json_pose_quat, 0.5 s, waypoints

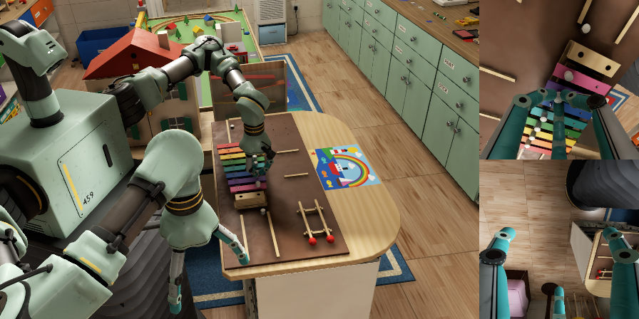R 427 -148 298, 0 0 -100, 0 100 0, 142, tips 0 -82 147, 71 41 147, -71 41 147. L 340 398 81, 0 0 -100, -17 -99 0, 8, tips 0 11 145, 11 -7 145, -11 -7 146. Base. Camera 701 -541 863, -33 74 -59, 93 35 -7
{"right": {"position": [0.427, -0.148, 0.298], "rotation": [0.001, 0.000, -1.000, 0.001], "gripper": 0.142, "thumb": [0.000, -0.082, 0.147], "index": [0.071, 0.041, 0.147], "middle": [-0.071, 0.041, 0.147]}, "left": {"position": [0.340, 0.398, 0.081], "rotation": [0.001, -0.996, 0.084, 0.001], "gripper": 0.008, "thumb": [0.000, 0.011, 0.145], "index": [0.011, -0.007, 0.145], "middle": [-0.011, -0.007, 0.146]}, "base": [0.000, 0.000, 0.000]}

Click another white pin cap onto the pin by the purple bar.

{"right": {"rotation": [0.001, 0.000, -1.000, 0.000]}, "left": {"position": [0.339, 0.396, 0.075], "gripper": 0.000, "thumb": [0.000, -0.002, 0.139], "index": [-0.005, 0.002, 0.135], "middle": [0.005, 0.002, 0.136]}}
